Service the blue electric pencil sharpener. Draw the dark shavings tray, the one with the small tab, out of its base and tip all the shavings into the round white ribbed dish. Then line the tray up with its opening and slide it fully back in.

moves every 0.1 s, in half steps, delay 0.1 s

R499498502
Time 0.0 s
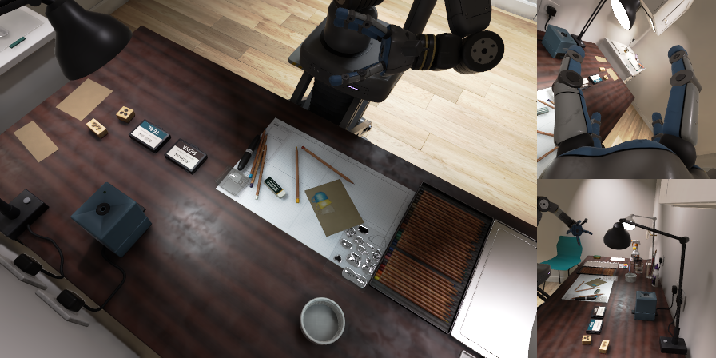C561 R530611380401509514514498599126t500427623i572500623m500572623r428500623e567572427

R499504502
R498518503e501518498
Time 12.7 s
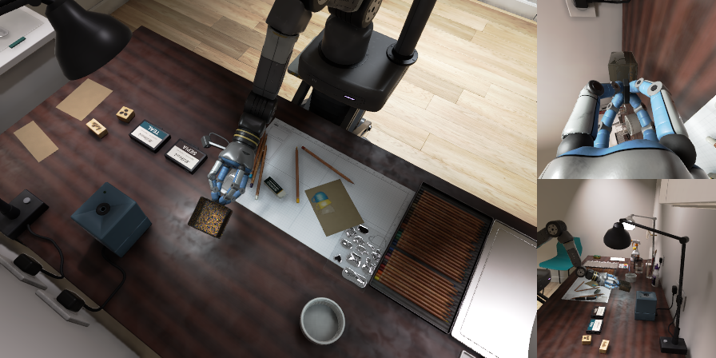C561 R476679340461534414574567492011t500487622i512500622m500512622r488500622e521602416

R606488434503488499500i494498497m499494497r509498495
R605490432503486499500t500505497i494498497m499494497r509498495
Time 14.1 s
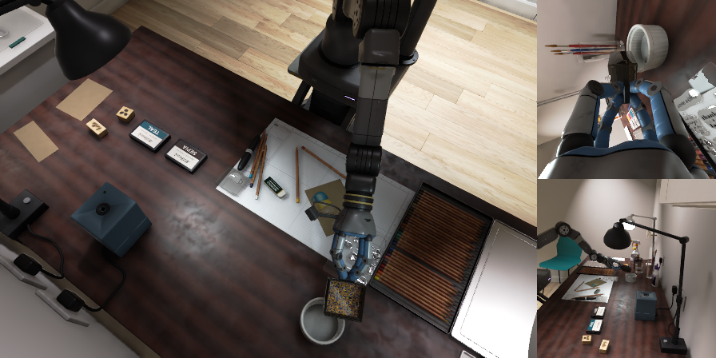C561 R538677297483542411575564516011t500488622i512500623m500513622r488500622e552609399

R510496495i494498497m498495498r510498495
Ri494497497m498495498r510498495
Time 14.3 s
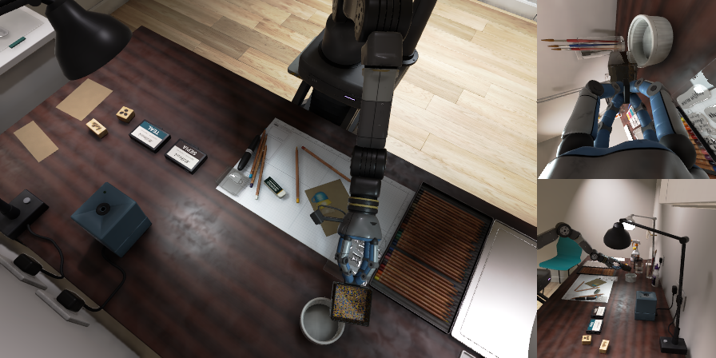C561 R541677296485542410575564517011t500488622i512500623m500513623r488500622e553610399

R502498501i494497497m498495498r510498495
Ri494497497m498495497r510498494
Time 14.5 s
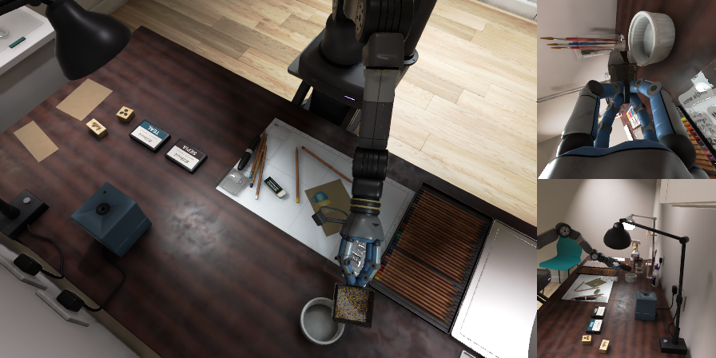C561 R541677295485542410575564517011t500488622i512500623m500513623r488500622e553610399

Ri494497497m498495497r510498494
Ri494497497m498495497r510497494
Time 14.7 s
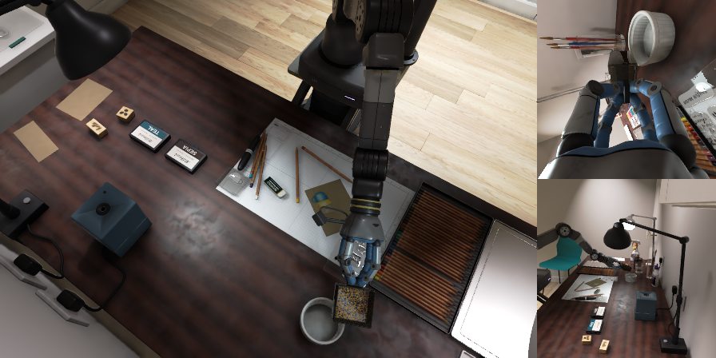C561 R541677295485542410575564517011t500488622i512500623m500513623r488500622e553610399

Ri494497497m498495498r509497495
Ri494497497m499495498r509497495
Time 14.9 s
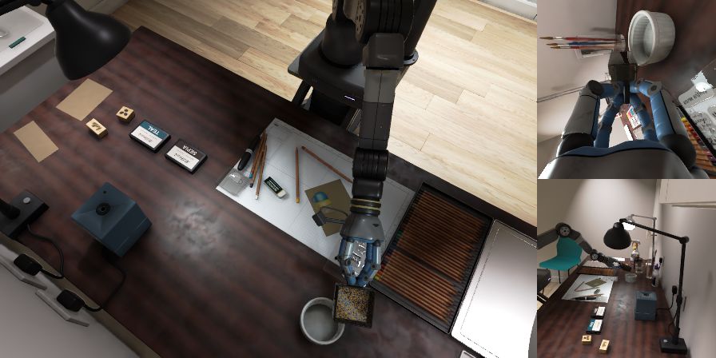C561 R541677295485542410575564517011t500488622i512500623m500513622r488500622e553610399

Ri494497497m499495498r509497495
R498496503i494497497m499495498r509497495
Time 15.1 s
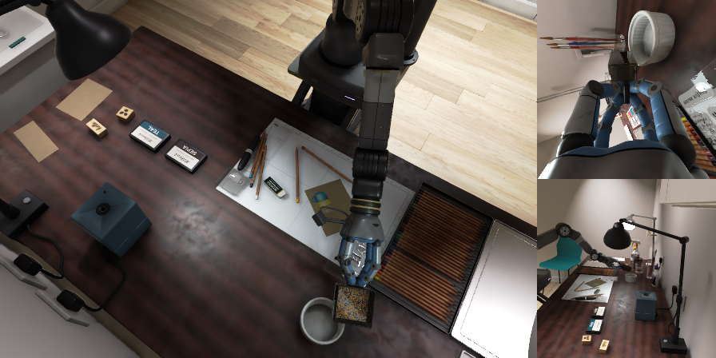C561 R541677295485542410575564517011t500488622i512500622m500513622r488500622e553610399

Ri494497497m499495498r509497495
Ri494497497m499495498r509497495
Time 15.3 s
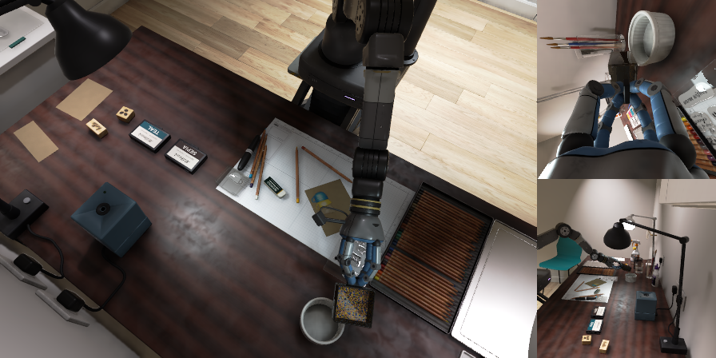C561 R541677295485542410575564517011t500488622i512500622m500513622r488500622e553610399

Ri494497498m499495498r509497495
Ri494497498m499495498r509497495
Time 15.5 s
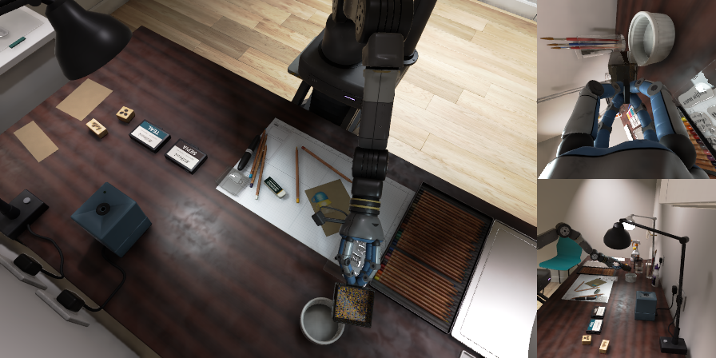C561 R541677295485542410575564517011t500488622i512500622m500513622r488500622e553610399

Ri494497498m499495498r509497495
R501496503499502494500i494497497m499495498r509497495
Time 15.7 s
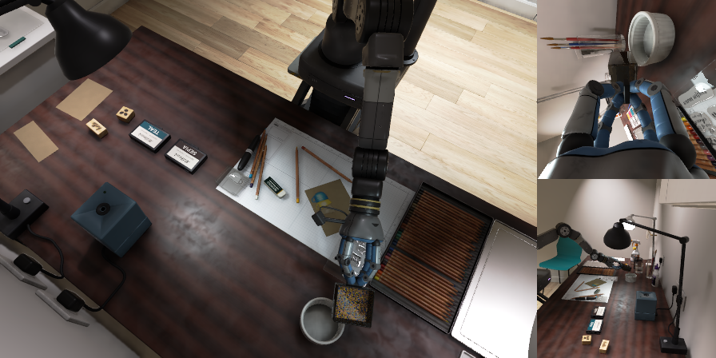C561 R541677295485542410575564517011t500488622i512500623m500513622r488500622e553610399

R503496499499506487500i494497497m499495498r509497495
R506492494496512473500i494497497m499495498r509497495
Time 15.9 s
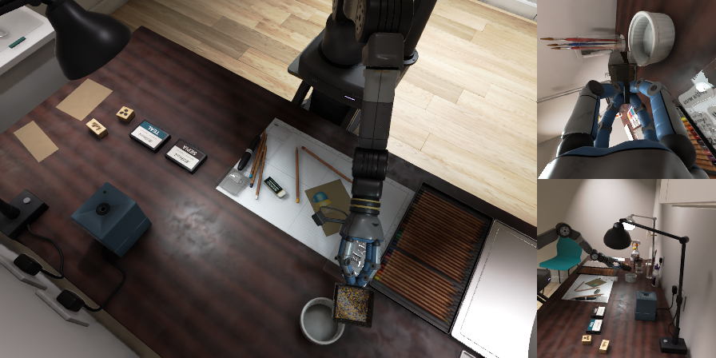C561 R541677295485542410576563517011t500488622i512500623m500513622r488500622e553610399

R510488488493522455500i494497497m499495498r509497495
R510484485491530440500i494497497m499495498r509497495
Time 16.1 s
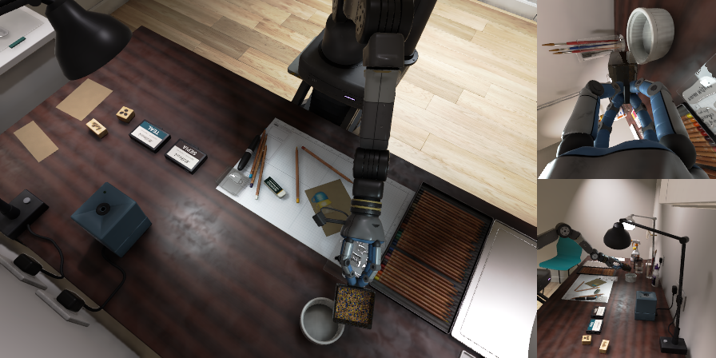C561 R542677295485542411580559514011t500488622i512500623m500513622r488500622e553610399

R507480485489534431500t500506497i494497497m499495498r509497495
R500480488487536428500t500507497i493497497m498494498r510497495
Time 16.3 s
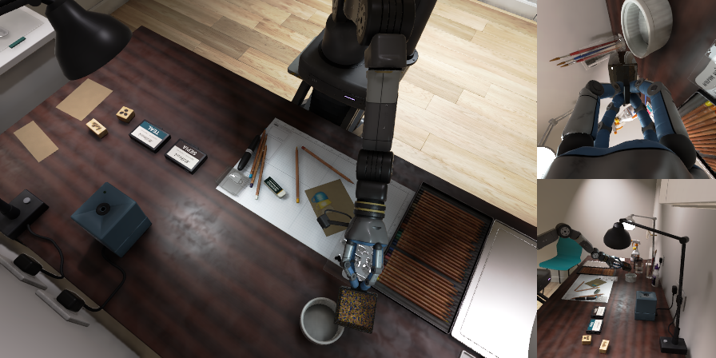C561 R543675293485542411590543505011t500488622i512500622m500513622r489500622e554611398

R495482490488536426500t500508496i491497496m498492497r512497494
R489486491487536428500i490497495m498491496r513497493
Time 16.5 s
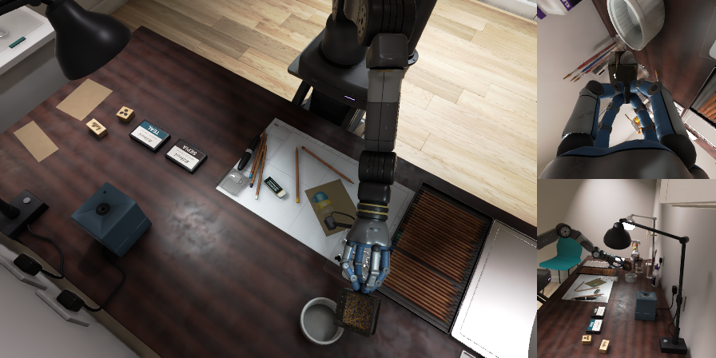C561 R543673291485542411599510488011t500488622i512500622m500513622r489500622e554611398

R485490490487536428500i490497495m498491496r513497493
R481492493488536426500i490497495m498491495r513497492
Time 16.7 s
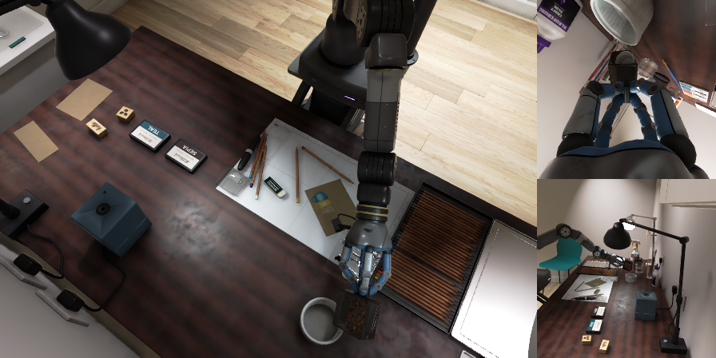C561 R542672290485542411595482475011t500488622i512500622m500513623r489500622e554612398

R477494495488536426500i490497496m498491496r513497493
R473492497488538426500i490497496m498491496r513497493
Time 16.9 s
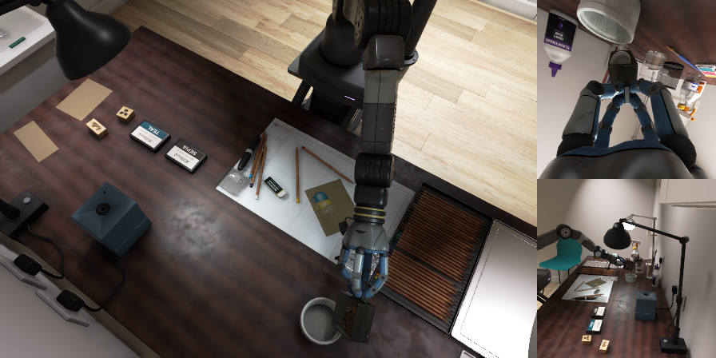C561 R540671288485543411583456465011t500488622i512500622m500513622r489500622e553612398

R471490501487536428500t500508495i490497495m498491496r513497492
R472490503487534430500i490497495m498491496r513497492
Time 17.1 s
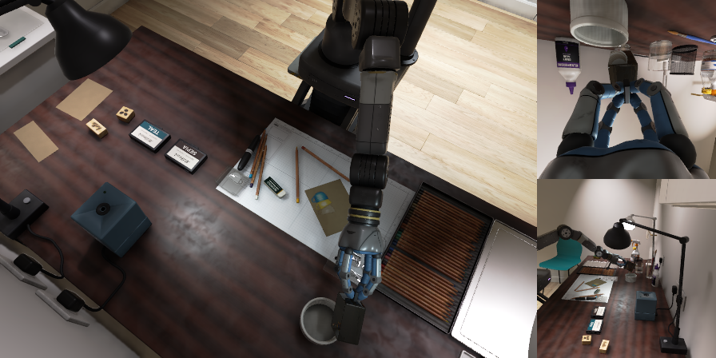C561 R538671288485543411562434458011t500488622i512500623m500513622r489500622e551613397

R471490505488532433500i490497495m498491496r513497493
R473492504489530439500i491497495m498491496r513497493
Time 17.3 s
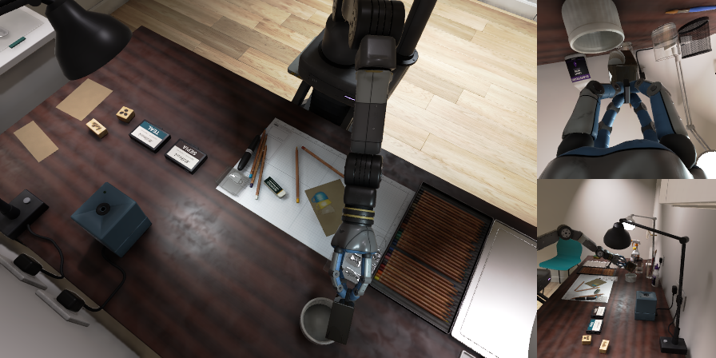C561 R535670288485542411538419455011t500489622i512500623m500513623r489500622e550613398

R475496506491528447500t500508496i491497495m498491496r513497493
R479498508492524452500t500505498i495497498m499495498r509497495
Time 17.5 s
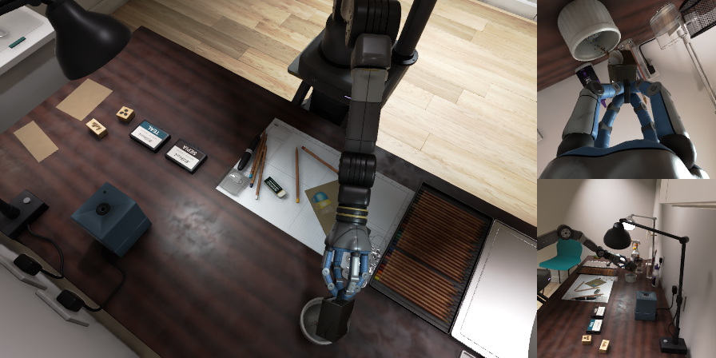C561 R532670288485542411513411456011t500489621i512500623m500513623r489500622e548613398

R483498508492520460500i495497498m499495498r509497495
R487498506494516468500t500506497i494497498m499495498r509497495
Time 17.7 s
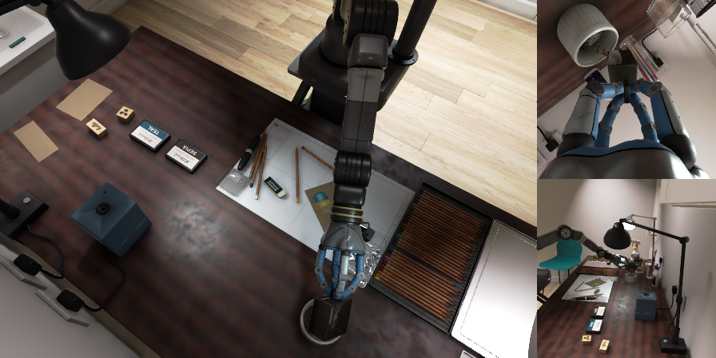C561 R529670288485542411493409458011t500488622i512500622m500513623r489500622e547612398

R488500504496512473500i494497497m499495498r509497495
R492500505497510482500i494497497m499495498r509497495
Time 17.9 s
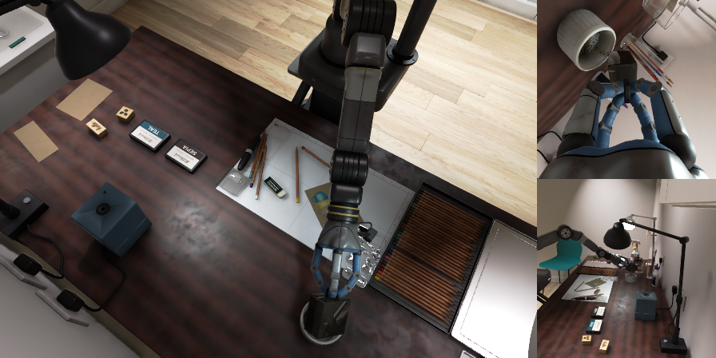C561 R528670289485542411479410461011t500488622i513500623m500513623r489500622e546612398

R494498506498506489500i494497497m499495498r509497495
R498498503499504494500i494497497m499495498r509497495
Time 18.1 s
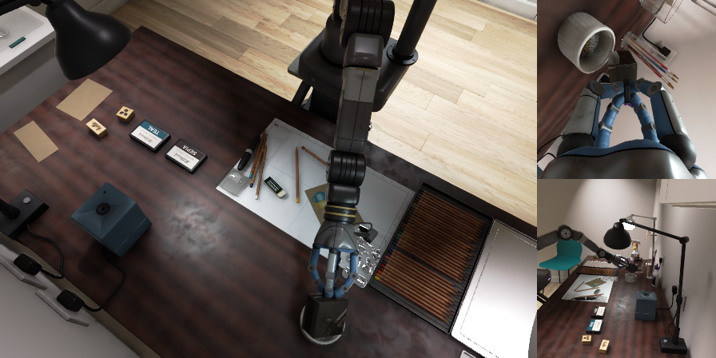C561 R527671289485543411471412463011t500488622i513500623m500513623r489500622e546613398

R498498503499502497500i494497497m499495498r509497495
Ri494497497m499495498r509497495
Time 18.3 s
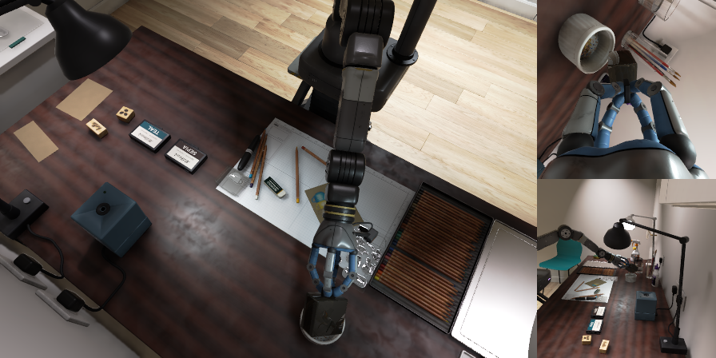C561 R527671289485542411469412464011t500488622i513500623m500513623r489500622e546613398

Ri494497497m499495497r509497495
R501496503499498502500i494497497m499495497r509497495
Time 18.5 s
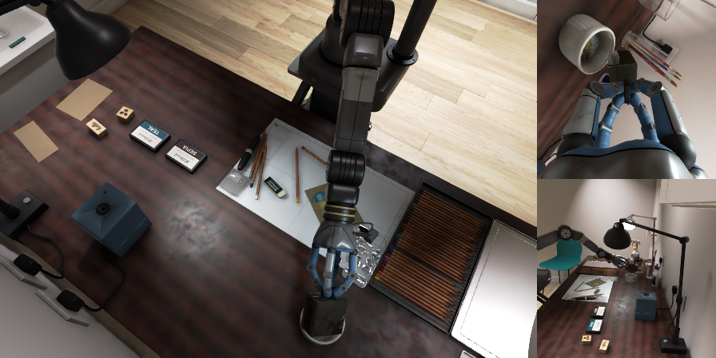C561 R527671289485543411468413464011t500488622i513500623m500513623r489500622e546613398

R502496501500498504500i494497497m499495497r509497495
R504494500501496510500i494497497m499495498r509497495
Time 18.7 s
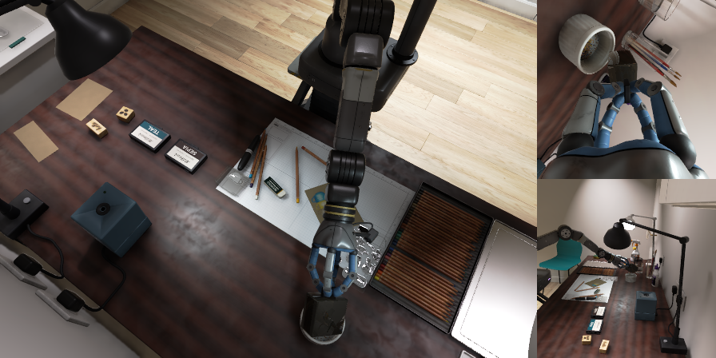C561 R527671289485543411468412464011t500488622i513500623m500513623r489500622e546613398

R507494500504492517500i494497497m499495498r509497495
R509494501504488524500i494497497m499495498r509497495
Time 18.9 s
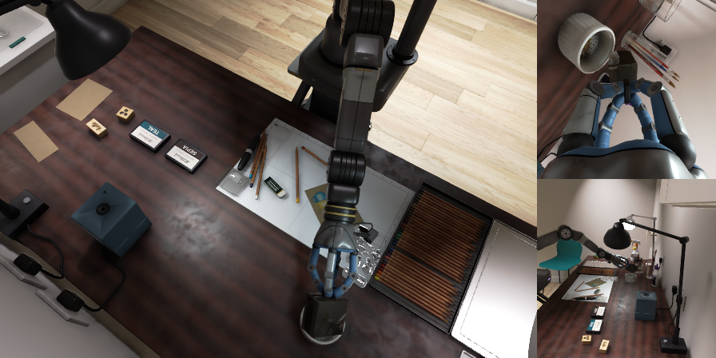C561 R527671289484542411470412463011t500488622i513500623m500513622r489500622e546613398

R512494500504484531500i494497497m499494498r509497495
R511494505506482539500i494497497m499494498r509497495
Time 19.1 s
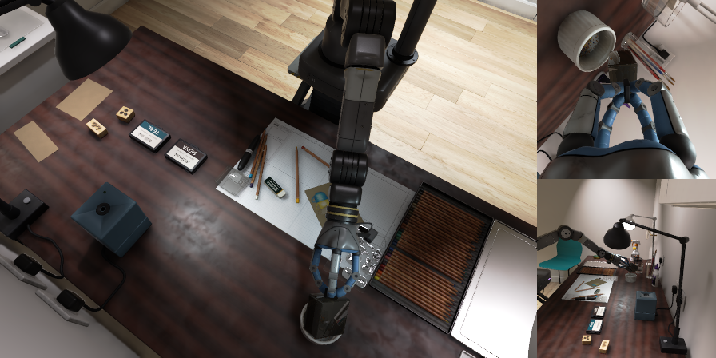C561 R528670289484543411478411461011t500488622i513500623m500513623r489500622e547613398

R506494513507480545500i494497497m499494498r509497495
R498496522508478550500i494497497m499495497r508497495
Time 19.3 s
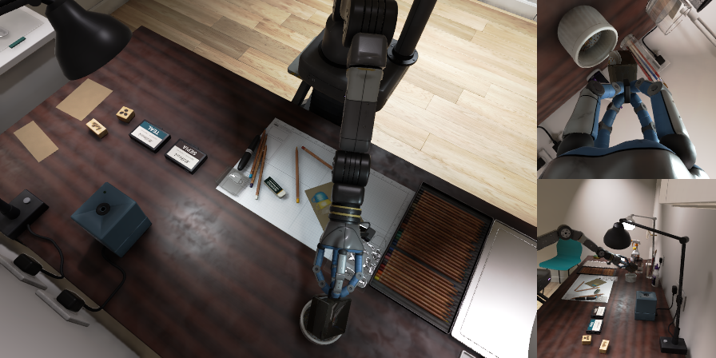C561 R529670289484542411496409458011t500488622i513500622m500513623r489500622e547612398

R489500533510478556500i494497497m499495497r508497495
R476502542510480559500i494497497m499495497r509497495
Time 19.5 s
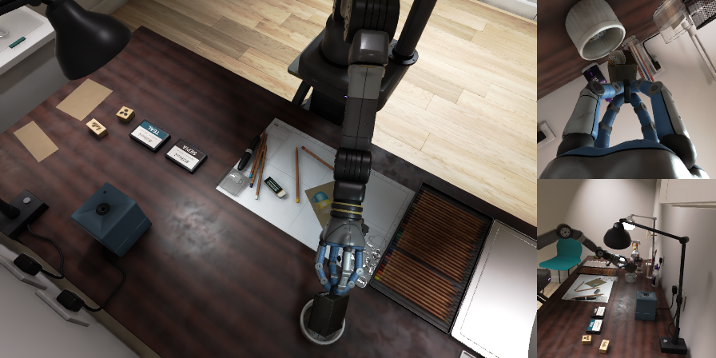C561 R529670291483542411516412455011t500488622i513500622m500513623r489500622e547610399

R462504552511482557500i494497498m499495498r509497496
R448502564511484557500i494497498m499495498r509497496
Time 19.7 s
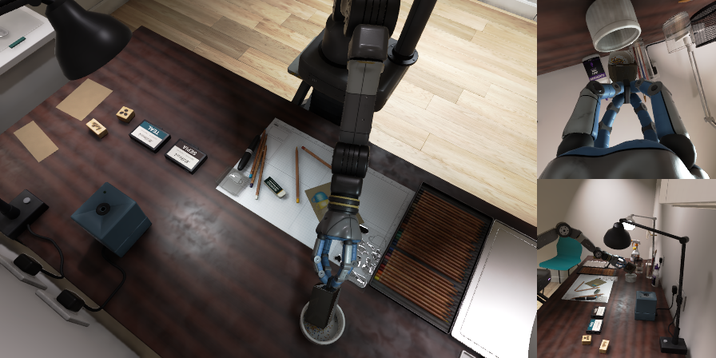C561 R527670295481542411538420454011t500488622i513500622m500513622r489500622e547608401

R433500571511486557500i494497497m499495498r508497495
R421500576514488556500i493497497m499494498r509497495
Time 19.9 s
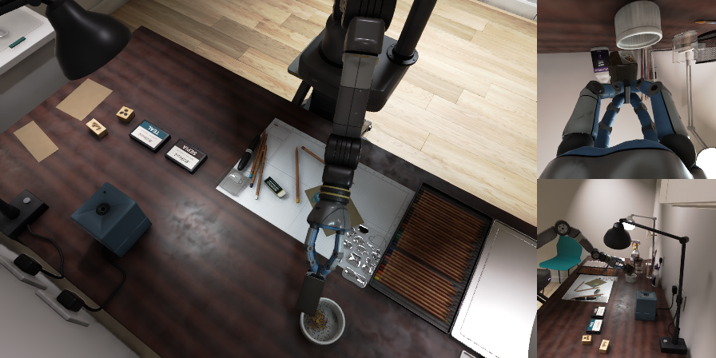C561 R522671302477541412557432454011t500488622i513500623m500513623r489500622e545604403

R412500579516488557500i494497497m499494498r508497496
R405502582516490557500i493497497m499494498r509497496
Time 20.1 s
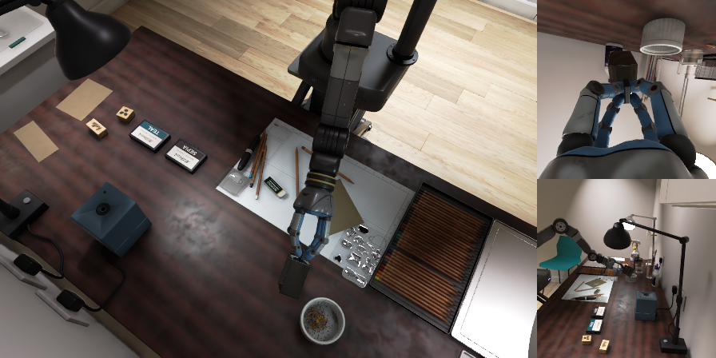C561 R516671307474540412569444454011t500488622i513500623m500513623r489500622e542601406

R399506581517490556500i493497497m499494497r509497495
R397512577520490555500t500507496i492497496m499492496r510497494
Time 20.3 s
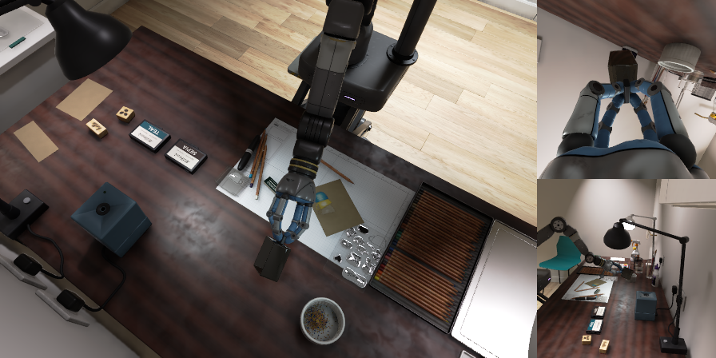C561 R503672318467539414583468454011t500488622i512500623m500513623r489500622e538599409

R395516576522492554500t500508495i490497495m499491495r511497493
R395520576523492553500i490497495m499491495r512497493
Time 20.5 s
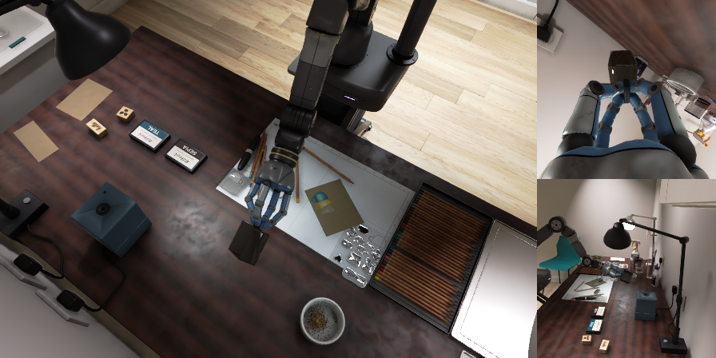C561 R492673327463537415589489456011t500488622i512500623m500513623r489500622e532599412

R394524575522494552500t500507496i491497496m499492496r511497494
R396528571522494547500t500506497i493497497m499494498r510497495
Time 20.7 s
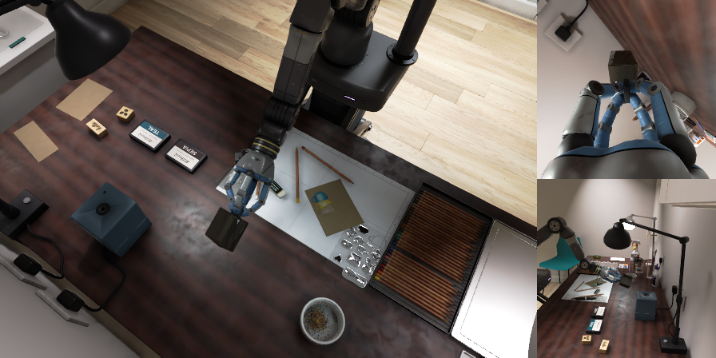C561 R480676335457537417590511459010t500489621i512500622m500513622r489500622e526600414

R401530567523496543500i494497497m499495498r508497496
R408530560520498539500i494497497m499495498r508497496
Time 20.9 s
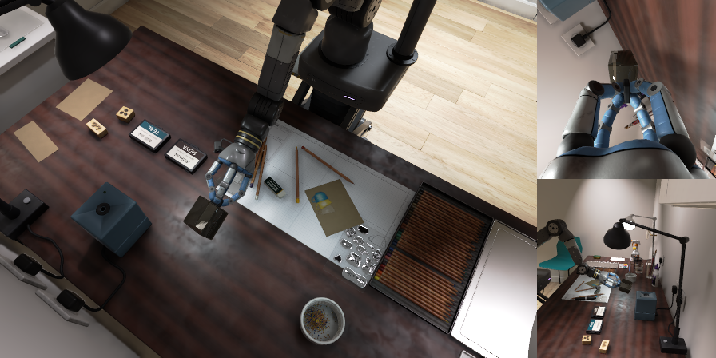C561 R469679342453535419587531462011t500489621i512500622m500513622r489500622e520602417

R417530552517498532500i494497498m499495498r508497496
R426528546516498527500i494497498m499495498r508497496
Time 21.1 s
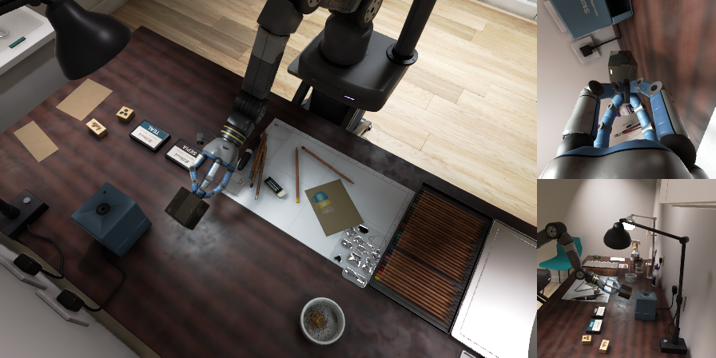C561 R458683349448534422582546466011t500489622i512500622m500513623r489500622e514606419

R434526541514500523500i494497497m499495498r508497496
R445524534510502518500i494497497m499495498r508497496
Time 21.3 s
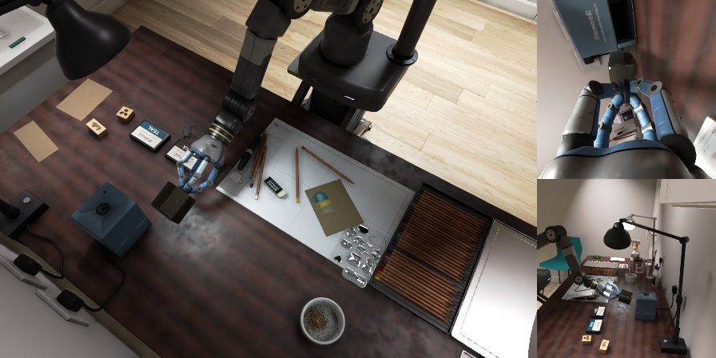C561 R452685352446534423578554469011t500489622i513500623m500513623r489500622e509610421

R453522529509502513500i494497497m499495498r508497496
R462518523505502508500i494497497m499495498r508497496
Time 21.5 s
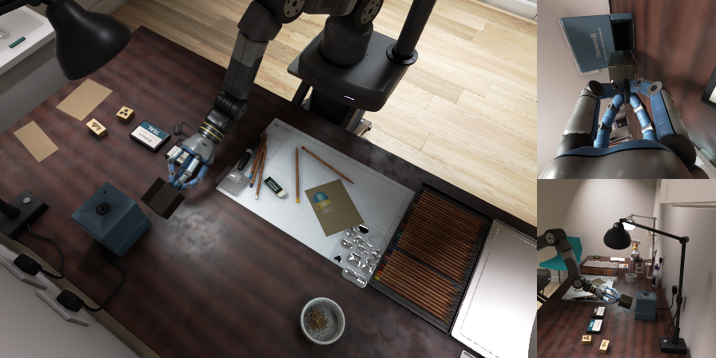C561 R444689357443533425572563472011t500489622i512500623m500513623r489500622e506613422

R469514518501504506500i494497497m499495498r508497496
R479510515i494497497m499495498r508497496
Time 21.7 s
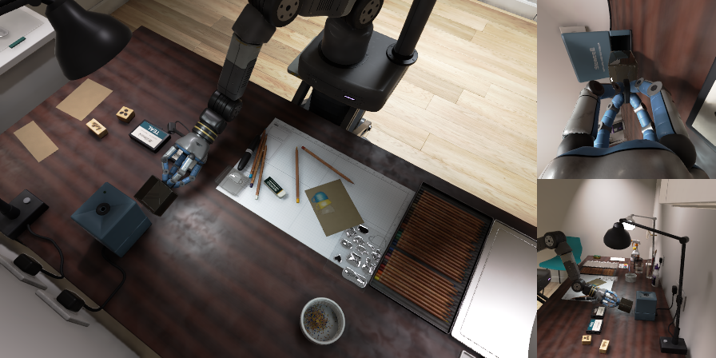C561 R439691360441533426570566473011t500489622i512500623m500513623r489500622e504616423

R486504510i494497497m499495498r508497496
R493502507500502500500i494497497m499495498r508497496
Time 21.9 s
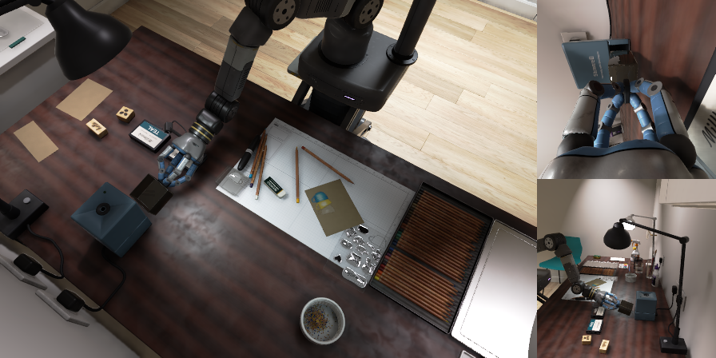C561 R436693361440532427569567472011t500489622i512500623m500513623r489500622e502618424

Ri494497497m499495497r508497496
Ri494497497m499494497r508497496
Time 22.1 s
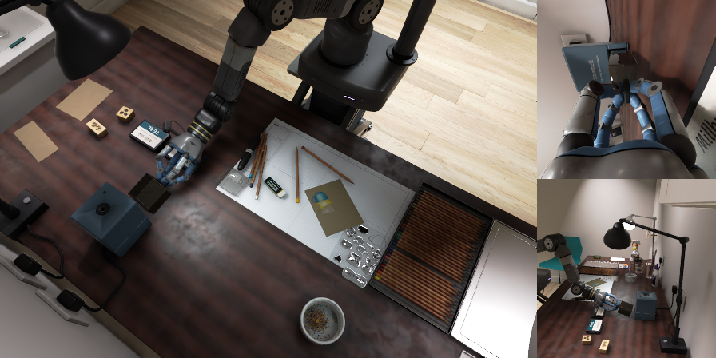C561 R436693362439532427569567472011t500489622i512500622m500513623r489500622e502619424

Ri494497498m499495498r508497496
Ri494497497m499495498r508497496
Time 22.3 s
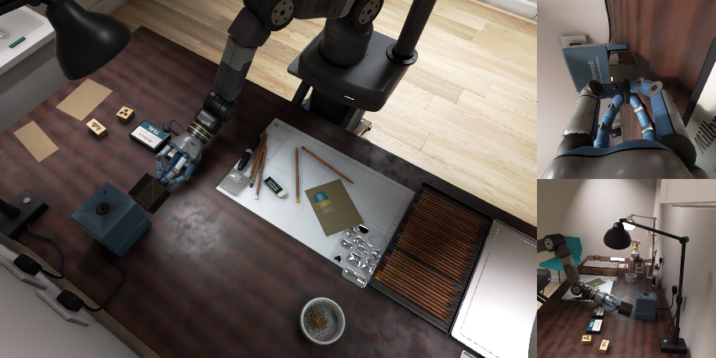C561 R435693362439532427569567472011t500489622i512500622m500513622r489500622e502619424

Ri494497497m499495498r508497496
Ri493497497m499494498r508497496
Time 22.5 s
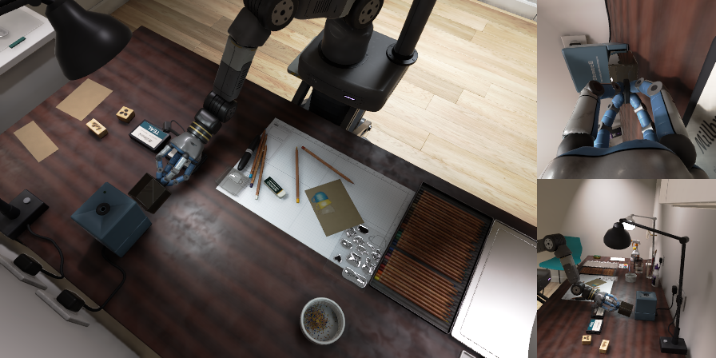C561 R435693362439532427569567472011t500489622i513500623m500513623r489500622e502619424

Ri494497497m499494498r508497496
Ri494497498m499494498r508497496
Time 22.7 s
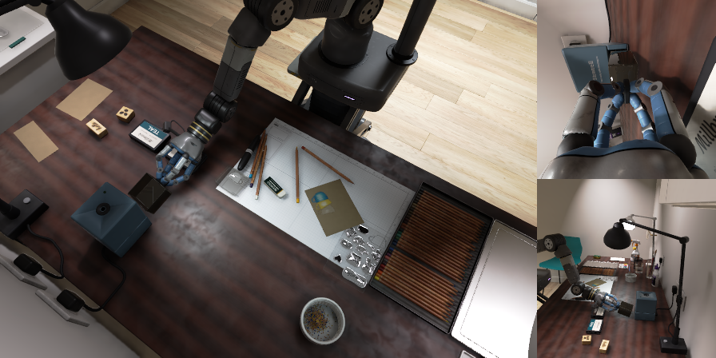C561 R435693362439532427569567472011t500489622i512500622m500513623r489500622e502619424

Ri494497497m499495497r508497496
Ri494497497m499495497r508497496
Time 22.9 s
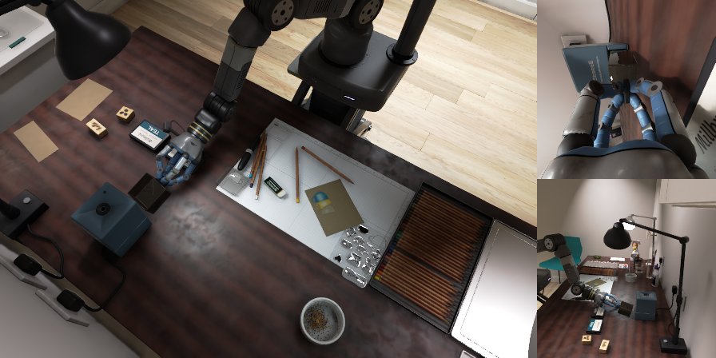C561 R435693362439532427569567472011t500489622i513500622m500513623r489500622e502619424

R503498499i493497497m499495497r508497496
Ri494497497m499495498r508497496
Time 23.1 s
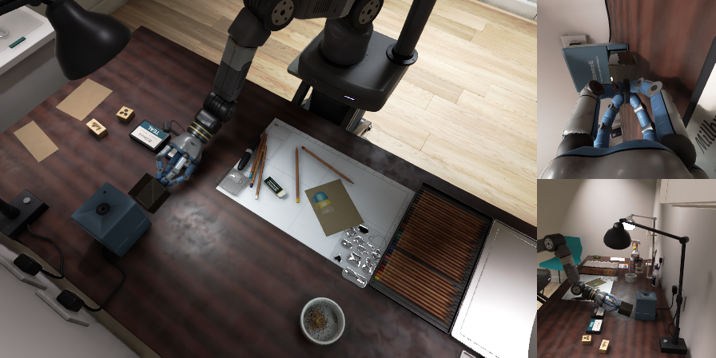C561 R435693362439532427569567472011t500489622i512500622m500513622r489500622e502619424

Ri494497497m499495498r508497496
Ri494497497m499495498r508497496
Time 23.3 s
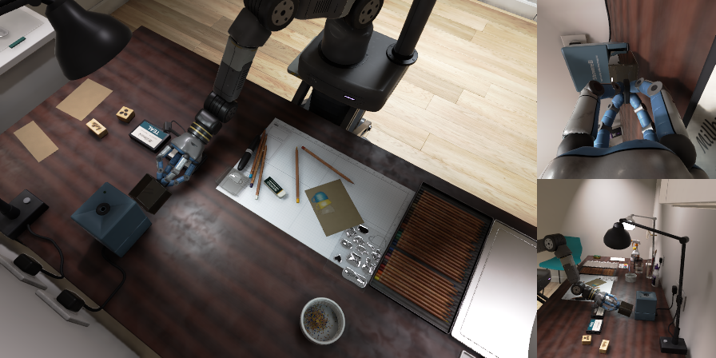C561 R436693362439532427569567472011t500489622i512500622m500513622r489500622e502619424

Ri494497497m499494498r508497496
R499496502i494497497m499494498r508497496
